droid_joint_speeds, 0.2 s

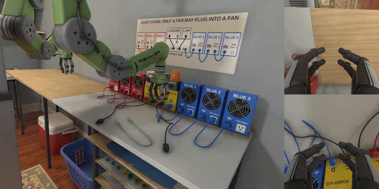R joints 2 4 41 66 130 133 52, 558 -218 99, 9 -1 -100, 22 97 1, 34, tips 18 -25 147, 18 25 147, -18 25 147, -18 -25 147. L joints 44 -26 75 68 124 148 -12, 369 452 156, 9 1 -100, 0 100 0, 34, tips 18 25 147, 18 -25 147, -18 -25 147, -18 25 146. Torso joints 765. Base. Camera -168 -702 344, 74 62 -26, 65 -75 9

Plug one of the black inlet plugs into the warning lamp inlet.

[0.24, -0.54, 0.14, 0.58, -0.34, 0.33, 0.87, 0.73, 0.000, 0.000, 0.000, 0.000, 0.000, 0.000, 0.000, 0.000, 0.000, 0.000, 0.000, 0.000, 0.00, 0.01, -0.01, -0.01, 0.00, 0.00, 0.00, 0.73, 0.000, 0.000, 0.000, 0.000, 0.000, 0.000, 0.000, 0.000, 0.000, 0.000, 0.000, 0.000, 0.000, 0.000, 0.000, 0.00]
